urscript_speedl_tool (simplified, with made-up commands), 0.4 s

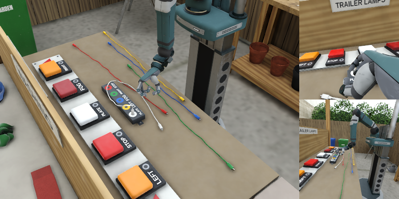R -1 888 1009, 16 68 -72, -98 0 -22, 13, tips 18 27 106, 18 67 108, 6 43 74. Base. Camera 1005, 0 67 74, 100 0 0

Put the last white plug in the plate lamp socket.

speedl(in_tool([-0.045, -0.036, 0.176, 0.25, -0.31, -0.18]), a=5)
rq_move(220)
set_thumb([0.000, 0.000, 0.000])
set_index([0.000, 0.000, 0.000])
set_middle([0.000, 0.000, 0.000])
set_base([0.000, 0.000, 0.000])
